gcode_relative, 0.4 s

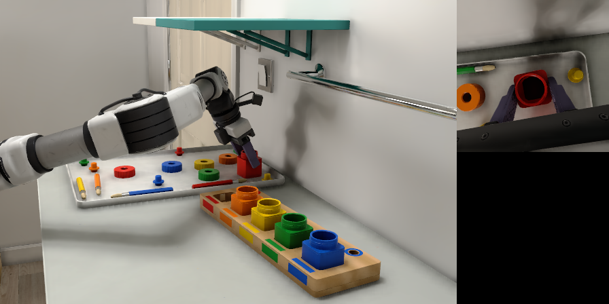R 862 129 46, 46 5 -89, 11 -99 0, 49. Base. Camera 355 -1025 402, 35 90 -26, 93 -36 1

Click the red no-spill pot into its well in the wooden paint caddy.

G91 G1 X-8.9 Y-13.2 Z27.0 A0.0 B0.0 C0.0 S40.2
